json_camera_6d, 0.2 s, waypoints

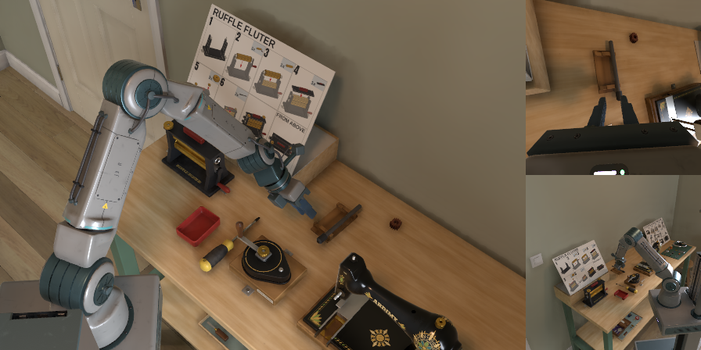R 107 89 1529, 56 59 58, 58 23 -79, 26. Base. Camera 1305, 0 -66 -75
{"arm": {"position": [0.107, 0.089, 1.529], "rotation": [0.599, -0.772, 0.215, 0.575, 0.228, -0.786], "gripper": 0.026}, "base": [0.000, 0.000, 0.000]}

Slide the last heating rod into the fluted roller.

{"arm": {"position": [0.121, 0.100, 1.527], "rotation": [0.566, -0.779, 0.269, 0.610, 0.177, -0.772], "gripper": 0.026}, "base": [0.000, 0.000, 0.000]}
